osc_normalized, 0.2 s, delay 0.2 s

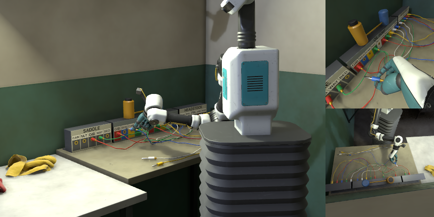R 417 -514 918, 67 -23 -71, -48 -86 -18, 2, tips 15 34 124, 16 59 125, 6 44 67, -10 41 59, -22 40 54. Base. Camera 364 1606 1442, -4 -98 -20, -100 4 -1

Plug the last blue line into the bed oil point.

[-0.002, 0.005, 0.001, -0.001, 0.004, 0.000, 1.00, 0.000, 0.000, 0.000, 0.000, 0.000, 0.000, 0.000, 0.000, 0.000, 0.000, 0.000, 0.000, 0.000, 0.000, 0.000, 0.139, 0.126, 0.054]
